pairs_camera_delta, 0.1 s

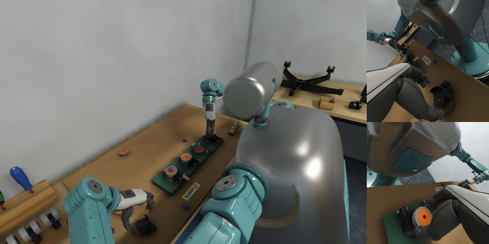R 136 42 922, 5 85 52, -15 53 -84, 44, tips 15 15 124, 21 74 125, 4 73 125. L -139 303 587, 4 85 53, -69 41 -60, 66, tips 15 -6 125, 22 -87 126, 4 -87 125. Base. Camera 630, -4 -85 -53

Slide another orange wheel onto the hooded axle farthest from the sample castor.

R: position x=+0 y=+5 z=+3 grip=-15 thumb thumb_x=+1 thumb_y=+12 thumb_z=-2 index index_x=+0 index_y=-8 index_z=-2 middle middle_x=+0 middle_y=-3 middle_z=-1 | L: grip=-1 thumb thumb_x=+0 thumb_y=+0 thumb_z=+0 index index_x=+0 index_y=+0 index_z=+0 middle middle_x=+0 middle_y=+0 middle_z=+0
